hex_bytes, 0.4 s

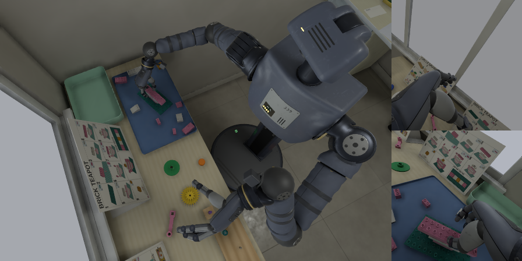R -240 1066 620, 16 98 -15, -69 0 -72, 23, tips 15 20 124, 15 73 125, 7 44 66, -10 41 59, -22 41 52. L -17 618 31, -84 48 27, 29 -4 96, 96, tips 15 12 123, 21 -106 124, 4 -106 125, -13 -107 122, -28 -104 102. Base. Camera 1160, 0 93 36, 100 0 0

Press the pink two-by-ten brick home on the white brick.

7E888888B7E57537FBBD47FF7F08008008008008007FE8408027F783F7FF7FA823800800800800800800000800800800800800800800800800800800800800800800800800800
